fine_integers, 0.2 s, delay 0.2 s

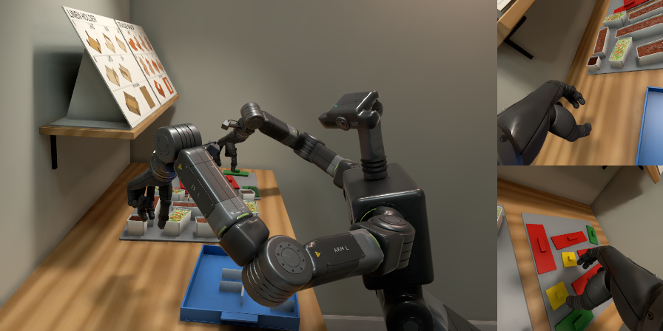R 548 -373 960, 0 0 -100, 78 -62 0, 66, tips 15 7 125, 24 87 126, 6 88 125, -10 40 66, -21 39 60. L 599 255 993, 0 0 -100, -77 64 0, 38, tips 15 -20 125, 24 -73 126, 6 -74 125, -10 -40 66, -21 -39 60. Base. Camera 306 1130 1365, 10 -96 -25, -99 -12 7
54795,-37339,96039,-28260,-13620,-16,6575,1514,672,12468,2362,8736,12557,601,8758,12529,-1000,4031,6619,-2141,3905,5983,59863,25544,99298,13297,-28434,67,3819,1529,-2020,12456,2379,-7292,12559,586,-7386,12534,-970,-4043,6642,-2094,-3873,5997,0,0,0

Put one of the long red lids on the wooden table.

60405,-42215,92378,-30135,-9088,23,6854,1524,491,12463,2362,8836,12557,601,8791,12532,-1004,4039,6679,-2115,3903,6038,61260,29019,95262,10767,-29481,50,3538,1531,-2144,12456,2359,-7245,12540,585,-7193,12534,-970,-4043,6542,-2094,-3873,5897,3,1,1
